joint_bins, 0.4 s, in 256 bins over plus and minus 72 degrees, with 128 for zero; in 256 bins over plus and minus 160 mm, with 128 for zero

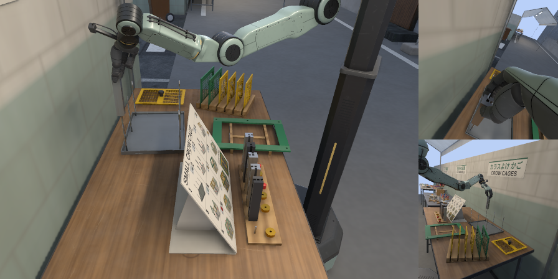R joints -55 68 49 -43 -110 99, 627 533 335, 25 17 -95, 56 -83 0, 23, tips 20 36 149, 30 78 150, 8 77 150, -14 52 67. Torso joints 595. Base. Camera -148 1260 737, 40 -74 -55, -87 -49 3

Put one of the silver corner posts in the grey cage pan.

127 123 127 128 133 129 18 128 128 128 128 128 128 128 128 128 128 128 128 128 128 128 128
